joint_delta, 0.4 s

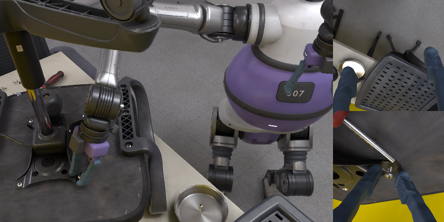R joints -48 119 35 75 -90 64 -124, 568 -614 199, 31 -33 -89, 72 69 0, 22. L joints 130 4 -97 87 -50 89 -100, 373 -52 341, 0 0 -100, 0 100 0, 100. Torso joints 147. Camera 1040 -377 895, -71 -4 -70, -6 100 1

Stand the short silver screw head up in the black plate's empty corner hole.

R535505500501510533489500
